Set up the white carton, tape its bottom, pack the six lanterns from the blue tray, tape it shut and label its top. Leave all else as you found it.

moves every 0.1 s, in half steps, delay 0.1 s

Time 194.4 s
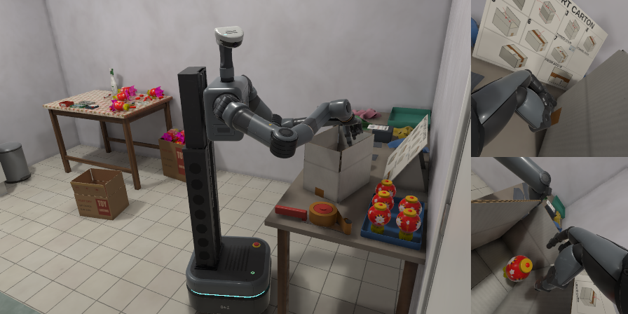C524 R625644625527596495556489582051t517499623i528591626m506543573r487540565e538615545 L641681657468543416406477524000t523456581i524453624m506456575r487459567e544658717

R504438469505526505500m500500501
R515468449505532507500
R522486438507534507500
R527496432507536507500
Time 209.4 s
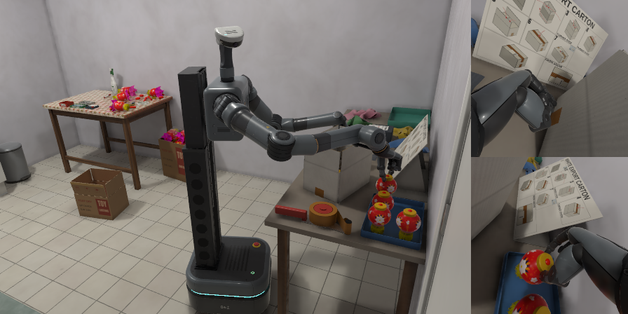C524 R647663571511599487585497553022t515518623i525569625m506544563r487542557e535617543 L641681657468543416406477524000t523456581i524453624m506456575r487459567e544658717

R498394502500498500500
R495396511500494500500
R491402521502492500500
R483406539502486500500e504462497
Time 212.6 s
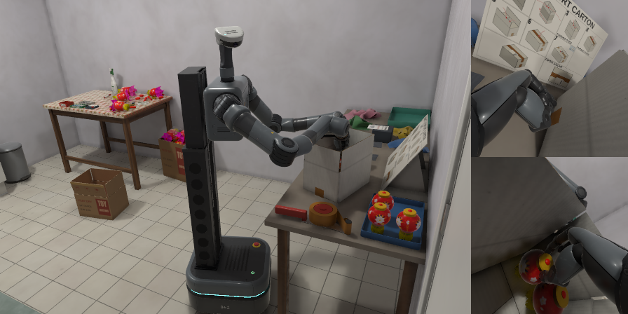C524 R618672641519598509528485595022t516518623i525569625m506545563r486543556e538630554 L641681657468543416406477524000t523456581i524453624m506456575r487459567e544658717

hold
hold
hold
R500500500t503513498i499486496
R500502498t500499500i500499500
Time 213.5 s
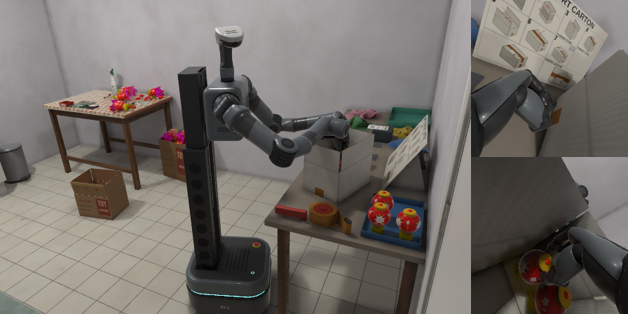C524 R618672641520598509529485595027t516515624i526571625m506545563r486543556e538630553 L641681657468543416406477524000t523456581i524453624m506456575r487459567e544658717

R499456490t501494500i501509500m500499504r500498504
R496434482t501490500i501514500m500500506r500497506
R495416476500502500500t501486500i502517500m500500506r500498507
R494408475500504502500t500490500i501512500m500500506r500499506
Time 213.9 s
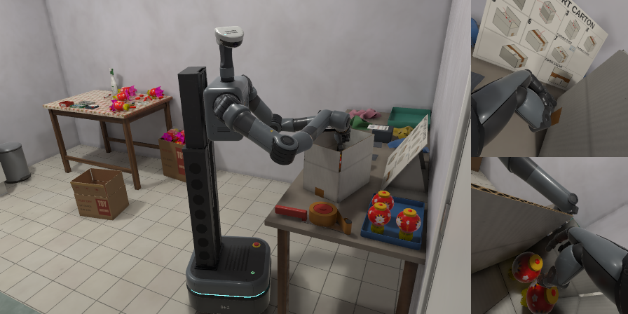C524 R617659638520598509529485594043t517505624i527585625m506545569r487540562e538625550 L641681657468543416406477524000t523456581i524453624m506456575r487459567e544658717

R497400476500506502500t500495500m500499505r500500504
R499402476500508502500m500499504r500500503
R502414467501512504500i500501500
R508434453499516506500e493458479
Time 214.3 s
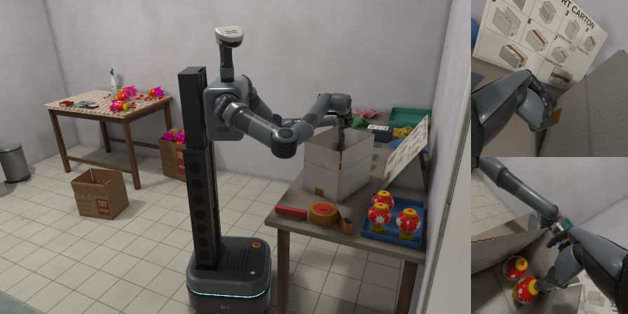C524 R617639632519598508535485592051t517500624i528591625m506544574r487540566e538617546 L641681657468543416406477524000t523456581i524453624m506456575r487459567e544658717

R515458431499520506500
R520478412501522508500
R523494402501524508500
R526498397499526508500
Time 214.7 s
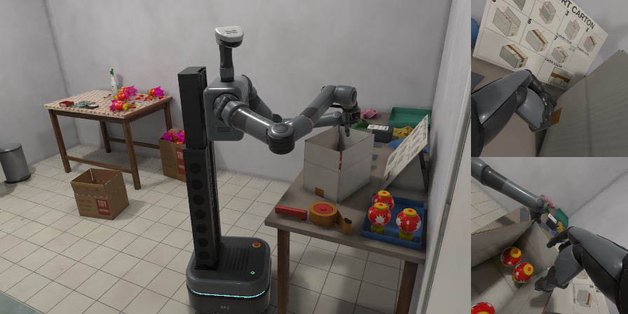C524 R621633615515599506551487585051t517500624i528592625m506543574r487540567e533611540 L641681657468543416406477524000t523456581i524453624m506456575r487459567e544658717

R524500398499526508500
R525500400499526508500
R523510402499524508500
R523520404499522506500
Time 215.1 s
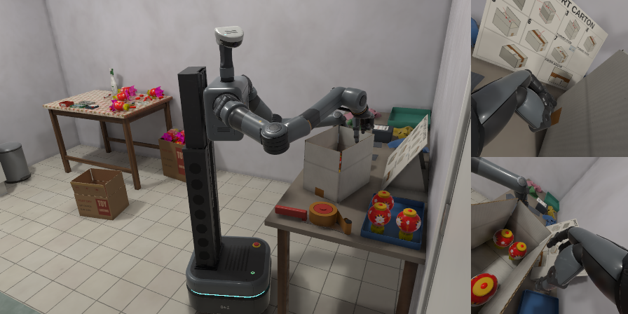C524 R626633593510599503566491574051t517500624i528592625m506543574r487540567e528609536 L641681657468543416406477524000t523456581i524453624m506456575r487459567e544658717

R522538410499520504500
R521552414501518504500
R519560419501516504500e487508494
R519562421499514504500
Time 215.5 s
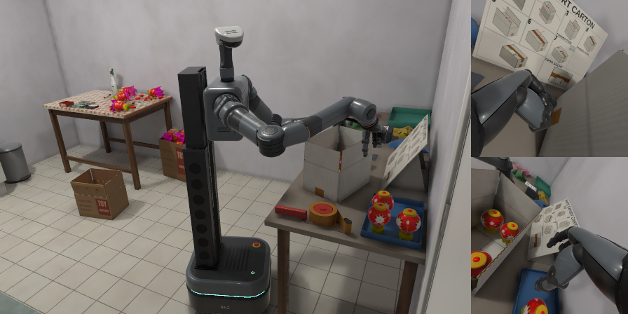C524 R630644574507600503576493565051t517500624i528592625m506543574r487540567e525611535 L641681657468543416406477524000t523456581i524453624m506456575r487459567e544658717

R517564419499514504500
R517564421499514504500
R518560423499514504500
R517556431499514504500
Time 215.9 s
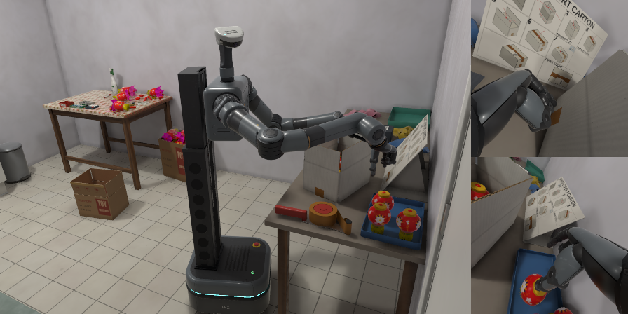C524 R634657557503600502583496556051t517500624i528592625m506543574r487540567e526615536 L641681657468543416406477524000t523456581i524453624m506456575r487459567e544658717

R513540448500510502500
R508526467500506500500
R504512483
hold
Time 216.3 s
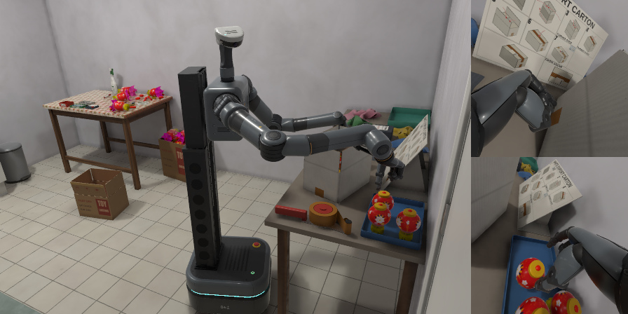C524 R636664548502600502585497552051t517500624i528592625m506543574r487540567e527617537 L641681657468543416406477524000t523456581i524453624m506456575r487459567e544658717

hold
hold
R498526500t500502500i500498500
R496552499t500508500i499493500
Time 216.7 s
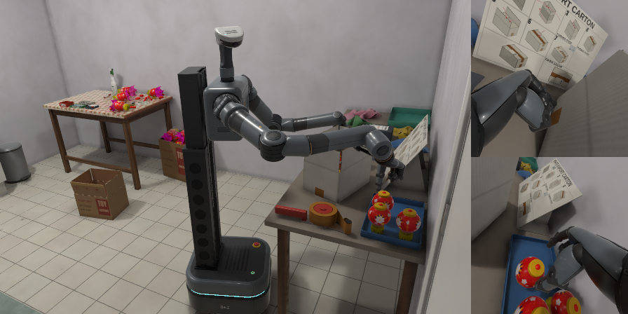C524 R636665548502600502585497552050t517501624i528591625m506543574r487540567e527617538 L641681657468543416406477524000t523456581i524453624m506456575r487459567e544658717

R496554499t500511500i499489500
R498534498t500511500i499489500
R498516500t500510500i499489500
Rt500509500i499488500
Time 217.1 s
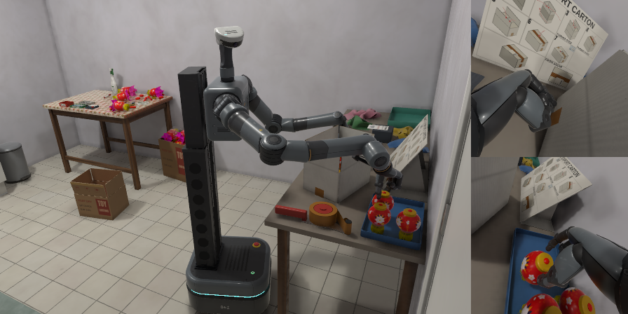C524 R636674548502600502585497552031t517513624i526578625m506543574r487540567e527621539 L641681657468543416406477524000t523456581i524453624m506456575r487459567e544658717

R500500502t500508500i499488500
Rt500507500i499494500
R500500500t501501499i500494498
Rt502512497i499485495m500500498r500500498
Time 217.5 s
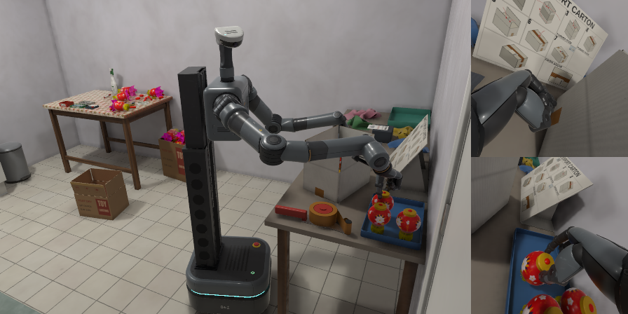C524 R636674548502600502585497552023t516517624i526571626m506543574r487540567e527621539 L641681657468543416406477524000t523456581i524453624m506456575r487459567e544658717

Rt502522495i498476492m500500497r500500497
Rt503527494i498476492m500500497
Rt504529493i498474491m500500497r500500497
Rm500500497r500500497
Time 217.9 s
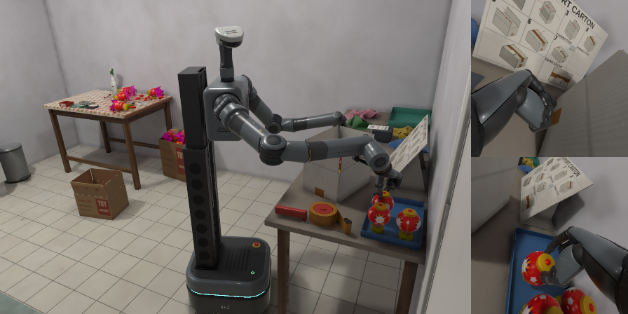C524 R636674548502600502585497552022t514518623i525568625m506544571r487540563e527621539 L641681657468543416406477524000t523456581i524453624m506456575r487459567e544658717

R500498500m500500497r500500497
R500496500m500500497r500500497
R500494500
R500494500t507528493m500500497r500501497
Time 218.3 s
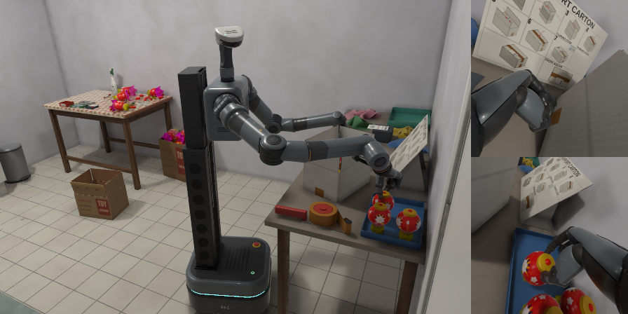C524 R636674548502600502585497552021t514518623i525569625m506544567r487540560e527621539 L641681657468543416406477524000t523456581i524453624m506456575r487459567e544658717

R500494500
R500494500
Rt507527493m500501498r500501499
hold
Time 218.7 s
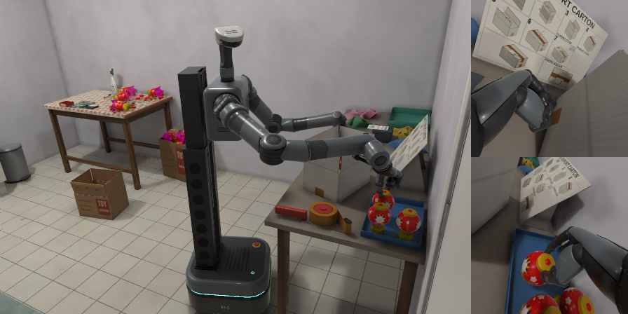C524 R636673548502600502585497552022t515518623i525569625m506544565r487541557e527620538 L641681657468543416406477524000t523456581i524453624m506456575r487459567e544658717

hold
R500484500
R500464500
R500434502e503470490
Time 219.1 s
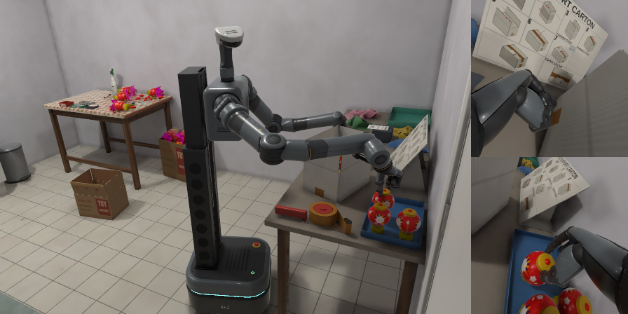C524 R636669548502600502585497552022t516518623i525569625m506545564r487542557e527619538 L641681657468543416406477524000t523456581i524453624m506456575r487459567e544658717

R498412502500498500500e502458488
R498398500500496502500
R498394502500496502500
R494396513500494502500
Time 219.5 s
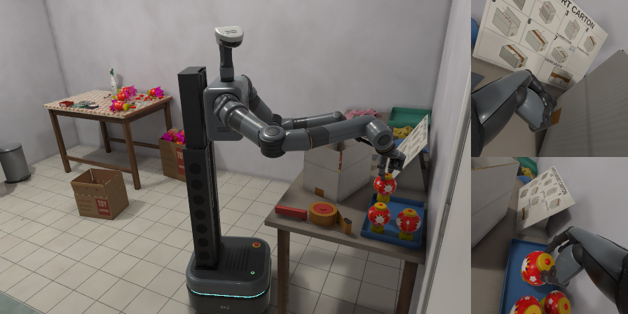C524 R636649548502600502584498554022t516518623i525569625m506545564r487542557e527610536 L641681657468543416406477524000t523456581i524453624m506456575r487459567e544657717

R483402526500488502500
R474412546500482502500
R466420559500478502500
R461426568503476504500
